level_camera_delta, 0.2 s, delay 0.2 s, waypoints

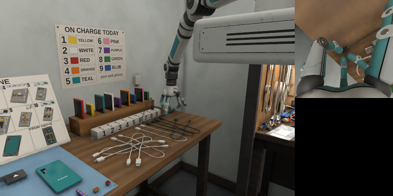R 135 337 1112, 0 100 -1, -79 0 61, 19, tips 0 -18 133, 113 -36 129, 10 14 133, -11 14 132, -113 -36 129. Base. Camera 354, 0 23 97, 100 1 0

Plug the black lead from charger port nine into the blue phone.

R500517500500500500501t500500500i500500500m500501500r500500500l500500500 B500500500
